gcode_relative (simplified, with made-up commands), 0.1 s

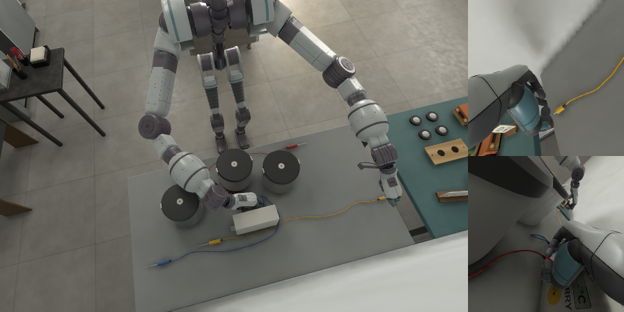R 865 -57 37, 24 16 -96, 4 98 18, 0, tips 24 45 133, 27 72 135, 9 56 78. L 967 579 69, 6 32 -94, -100 -1 -6, 11, tips 24 -36 133, 26 -81 135, 9 -54 93. Base. Camera 1167 -157 1305, -43 6 -90, 24 97 -5

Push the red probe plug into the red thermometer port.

T1 M100 (thumb) 0.1 1.5 -1.0
T1 M100 (index) 0.1 -1.5 -1.1
